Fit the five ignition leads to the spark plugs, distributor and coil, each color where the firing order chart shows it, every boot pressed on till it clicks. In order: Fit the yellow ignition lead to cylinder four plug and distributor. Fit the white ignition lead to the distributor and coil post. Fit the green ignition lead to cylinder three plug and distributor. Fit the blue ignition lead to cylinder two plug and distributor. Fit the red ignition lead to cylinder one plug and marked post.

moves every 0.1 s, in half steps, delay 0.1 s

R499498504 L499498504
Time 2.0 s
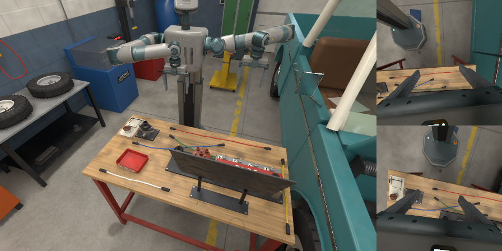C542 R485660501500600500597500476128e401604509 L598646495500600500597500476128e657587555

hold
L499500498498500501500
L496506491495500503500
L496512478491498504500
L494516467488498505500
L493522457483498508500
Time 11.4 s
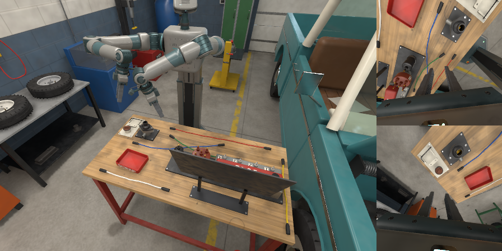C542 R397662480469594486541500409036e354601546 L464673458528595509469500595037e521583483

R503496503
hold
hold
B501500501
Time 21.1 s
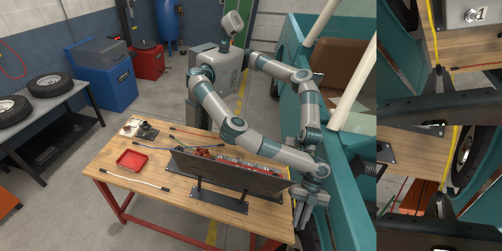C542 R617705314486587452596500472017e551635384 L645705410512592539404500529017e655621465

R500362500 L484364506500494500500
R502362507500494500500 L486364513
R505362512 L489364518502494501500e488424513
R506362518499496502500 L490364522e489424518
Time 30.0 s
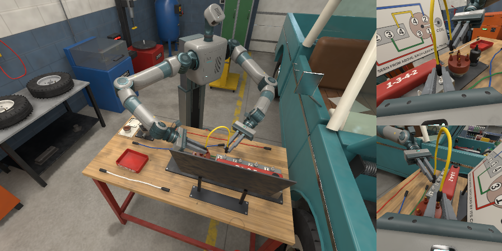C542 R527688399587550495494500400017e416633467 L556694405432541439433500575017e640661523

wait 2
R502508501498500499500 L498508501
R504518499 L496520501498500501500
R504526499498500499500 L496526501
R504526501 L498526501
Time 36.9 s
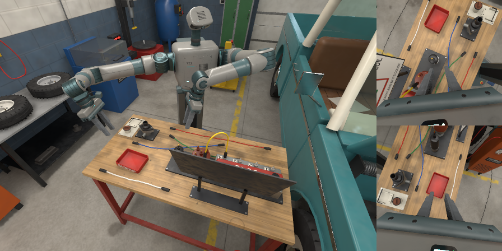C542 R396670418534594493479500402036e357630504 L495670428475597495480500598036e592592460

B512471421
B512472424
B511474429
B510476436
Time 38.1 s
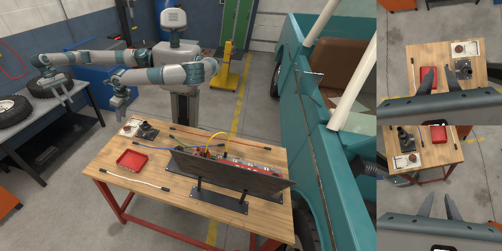C542 R316670479527594478437500422036e320630573 L409669442476597507527500596036e510592427

hold
hold
R499500502
hold
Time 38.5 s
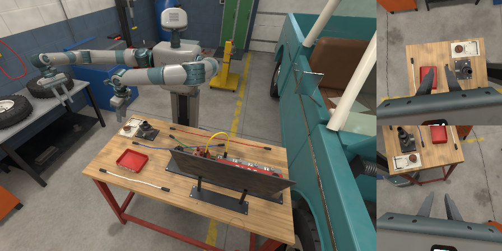C542 R316669479527594478437500422036e320631573 L409669442475597507527500596036e510592427

hold
hold
R520502480 L521502483
R536508458 L538508460
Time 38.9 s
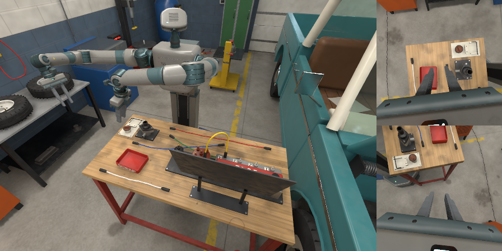C542 R316670479527594478437500422036e320631573 L409669442475597507527500596036e510592427

R558520429500498500500 L561518434
R574530408 L579528414499500496500
R584540396500494500500 L590536402498500491500
R586548395500492500500 L592542398495500486500
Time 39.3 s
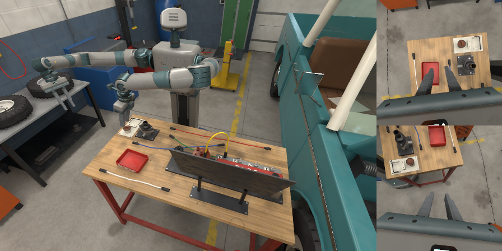C542 R323673469527594478438500422036e319633564 L417672434476597507527500596036e518595424

R583554398500490500500 L591550400493500480500
R581560400499488502500 L590558402492500475500e515522492
R580564403504488507500 L590564404491500471500
R578566403508488515500 L588570404490500468500
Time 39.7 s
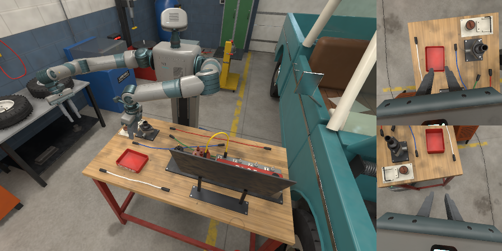C542 R337681452528594480442501419036e320639548 L431680417485599504527500596036e526600421

R577568405512486524500e537520361 L588574405488500466500
R577568407515486529500e547516355 L585576407489502464500
R574568408516484533500 L582576410487502463500
R574568410518486534500 L579576414488502461500
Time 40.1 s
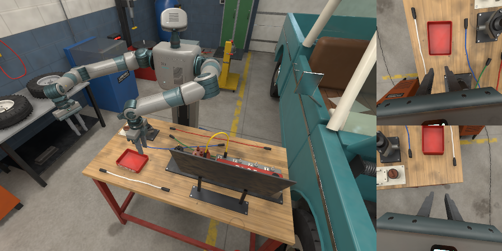C542 R349693436520597489448500414036e326643527 L445692401504600499527500596036e524604420

R572568408517484536500 L577574415486502461500
R574566408517484536500 L576572417486502459500
R574566408515484537500 L574568416486502459500
R572564408515484537500 L571566420486502459500
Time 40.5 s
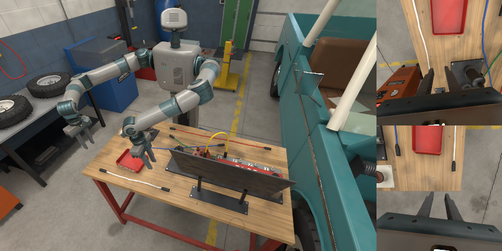C542 R359704423504600499455501411036e338646503 L456704388522597494528499596036e517611420

R572566410514484539500 L568562425486502459500
R568566415514484539500 L564560432484502458500
R558560431512488534500 L552554446485502465500
R543548449507490527500 L539548463489502472500e445586518
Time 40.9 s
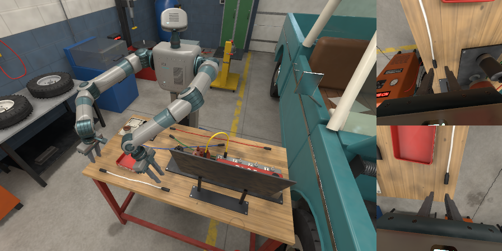C542 R371715407483598508463501407036e358648481 L468715375544589488529499596036e506623421

R526530472504494518500 L522530481492502483500
hold
L504502499
hold
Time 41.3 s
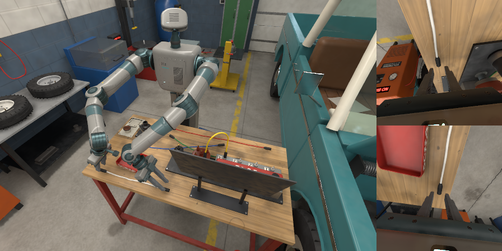C542 R378723399469594511468501405036e372650472 L474722369557581483529499596036e501632423

hold
hold
hold
hold
R499500504 L501498504
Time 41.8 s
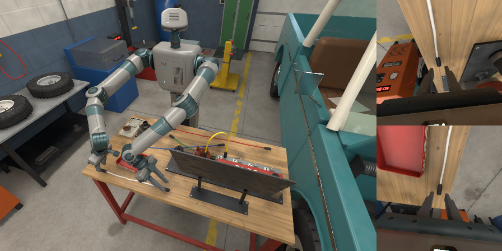C542 R378723399468594511468500405036e372650472 L474723368557580482530500595036e501632423

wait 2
R501498502
hold
L501498502
hold
R501506502499498498500 L501508502
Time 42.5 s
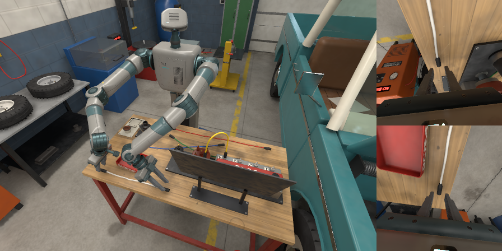C542 R378724399468594511468500405036e372650472 L474723368557580482530500595036e501632423

R501524504497498495500 L503526503
R500540506498498493500 L503540503500502500500
R501548504 L503546503e488558507
R501540502 L502538501e492554508
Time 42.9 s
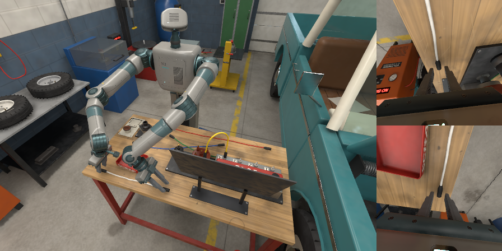C542 R378728399470595510469500405036e371652473 L474727368557580482530500595036e500635424

hold
L504508501
R501500502
hold
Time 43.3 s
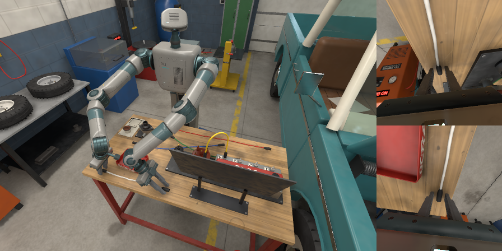C542 R378732399471595510469500405036e371654473 L474731368557580482530500595036e500640424

hold
R501498502500500500464 L501498502500500500464
hold
hold
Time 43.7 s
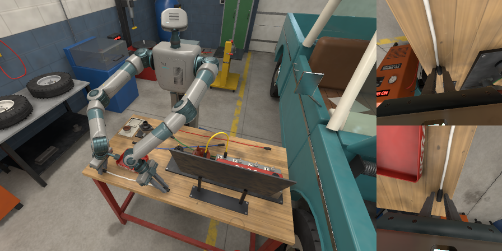C542 R378732399471595510469500405031e371655473 L474731368557580482531500595018e500640424

hold
R501492502498500499500 L501492502499500502500
R501484502497500495500 L501484502500500506500
R499466504493500486500 L499466504505500514500
R500444506492500475500 L498446508508500525500
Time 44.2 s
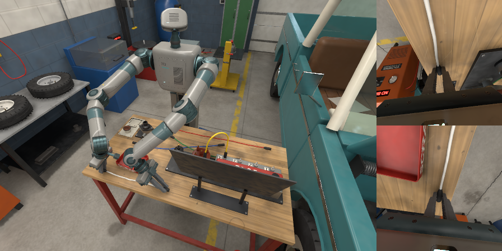C542 R378731399472596509469500405017e371654474 L474730368556581482531500595017e501640424

R500424508488500466500 L495426511512498534500
R503412511487500457500 L493410517514498541500
R506404516485500455500 L490402522517498546500
R511400520486500453500 L488398528516500548500
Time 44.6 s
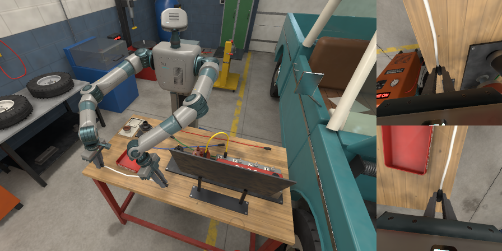C542 R377722400487599504469500405017e361650479 L473721369543589486530501595017e513629419

R514398525486500453500 L487398532516500548500
R517398527486500453500 L488398538516500548500
R521398530486500453500 L487398542516500548500
R526398534486500453500 L485398548516500548500
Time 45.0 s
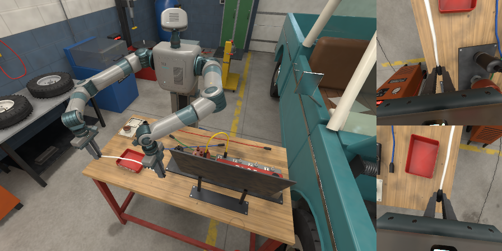C542 R379706403514599495469500405017e349647489 L471705374518598494530501595017e533618417

R528400536486500453500 L487400550517500546500
R529404539485498457500 L488404553517500544500
R526420536488498461500 L489420547515500537500
R521440529491498471500 L492440537511500528500
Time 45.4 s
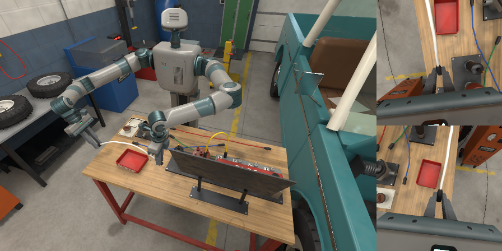C542 R384688409541590486469499405017e341647499 L468687383489599503530501595017e551613418

R516462519496500482500 L496462524506500518500
R508480510498500491500 L496480514504500509500
hold
L501496504
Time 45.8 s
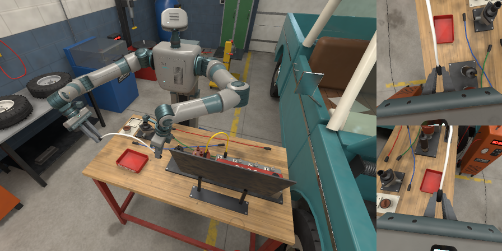C542 R386681412550585484470500405017e338648504 L467680386479597506530500595017e559613419

hold
hold
B497500504
B488498516
B477496533
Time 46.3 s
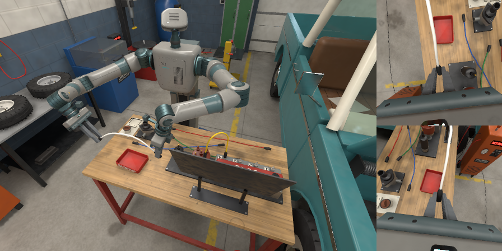C542 R386681412550585484470500405017e338648504 L467680387479597507530500595017e559613419

B466494550
B457493561
B452492567
B453491567
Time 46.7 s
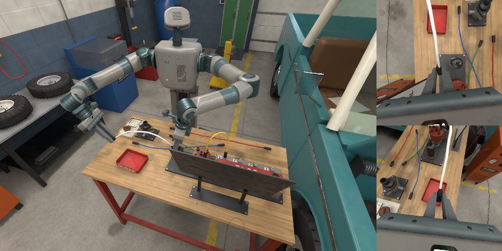C542 R408681413552585491483500401017e348648498 L492680398478597504517500599017e579612443

B458492562
B465493552
B475496537
B487498519
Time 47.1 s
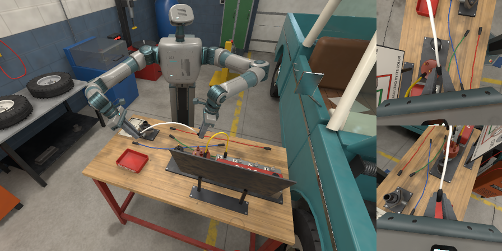C542 R436681419553585499499500400017e364648492 L521680419477597500501500600017e600613479

hold
hold
hold
hold
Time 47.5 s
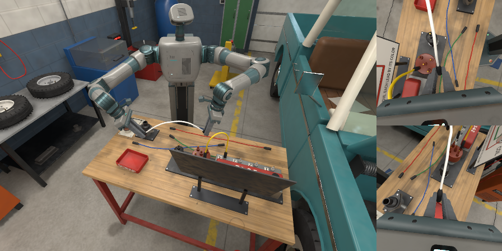C542 R443681421553585502504500400017e367648491 L528680424477597499496500600017e603613486

hold
R502494507
hold
hold
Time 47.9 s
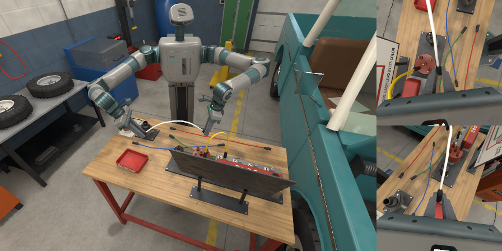C542 R443681421553585502504500400017e366648491 L528680425478597499496500600017e604613486

hold
hold
hold
R524496502 L499496498499498502500
